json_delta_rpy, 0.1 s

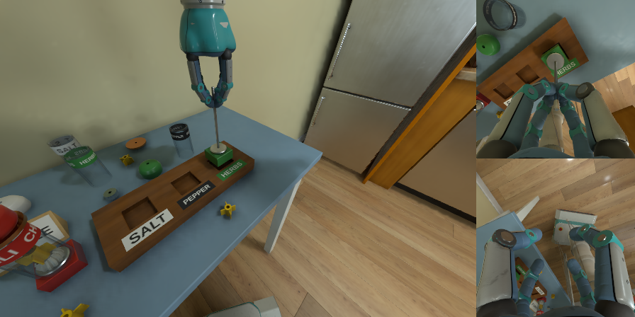R 296 -414 1124, -1 0 -100, -80 59 1, 49, tips 0 -31 123, 32 0 123, 0 31 123, -32 0 123. L 458 -38 1011, 0 0 -100, 68 -73 0, 0, tips 0 8 122, 7 0 123, 0 -6 123, -7 0 123. Base. Head -13 42. Camera 158 -18 1129, 73 -16 -67, -22 -98 0

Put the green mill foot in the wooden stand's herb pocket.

{"left": {"position": {"x": -0.2, "y": -0.3, "z": -0.8}}}
